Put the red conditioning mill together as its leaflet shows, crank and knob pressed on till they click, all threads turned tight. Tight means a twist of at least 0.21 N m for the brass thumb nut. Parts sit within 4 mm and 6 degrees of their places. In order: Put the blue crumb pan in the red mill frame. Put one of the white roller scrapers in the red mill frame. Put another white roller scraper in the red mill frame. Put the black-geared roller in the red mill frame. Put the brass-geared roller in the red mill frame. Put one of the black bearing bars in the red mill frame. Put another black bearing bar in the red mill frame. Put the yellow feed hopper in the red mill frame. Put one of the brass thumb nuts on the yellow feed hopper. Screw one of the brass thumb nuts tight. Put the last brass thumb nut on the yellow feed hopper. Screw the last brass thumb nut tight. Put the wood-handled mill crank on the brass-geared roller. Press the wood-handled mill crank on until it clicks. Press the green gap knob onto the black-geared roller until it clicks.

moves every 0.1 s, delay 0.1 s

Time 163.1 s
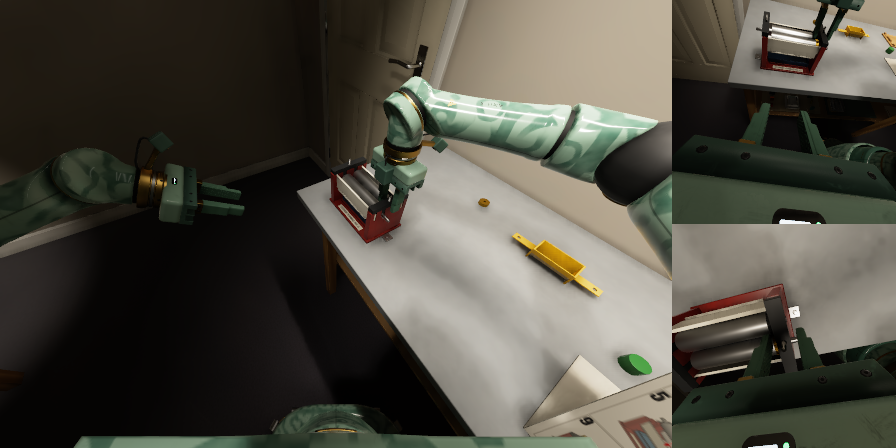C551 R531596345500600500551500414034e588537300 L451582333577556531537500407070e368553256 E500550

R502471498501498501500 L501481499500500500536
R506466497506493501500
R510465493512486501500
R515466490518480501500
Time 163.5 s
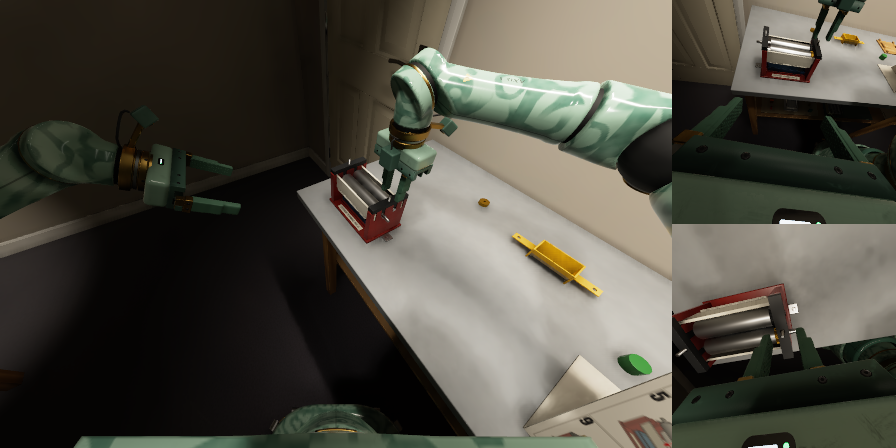C551 R533584344499600506558506418034e594530297 L451575333577556531537500407111e368552256 E500550

R518467488521476500500
R518468487523475500500
R517467487523474501500
R517467487523474501500
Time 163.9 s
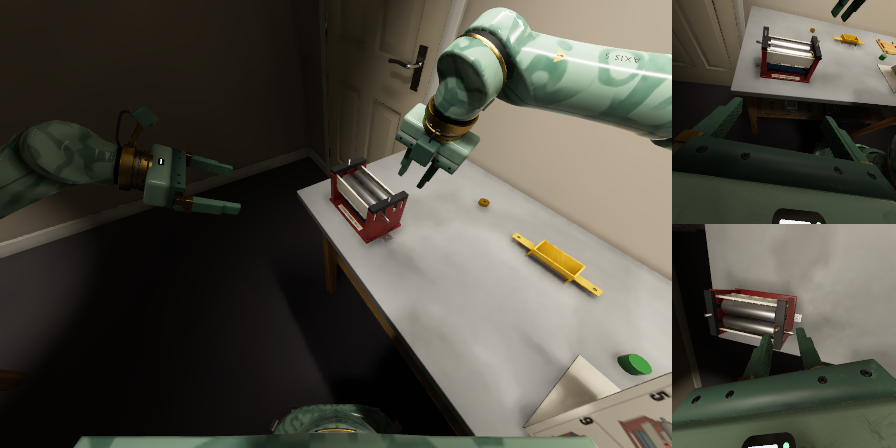C551 R539570339491593536581528449034e611526285 L451575333577556531537500407111e367552257 E500550

R516466487523475500500
R516466486523475500500
R515466485523474500500
R515466484523474501500
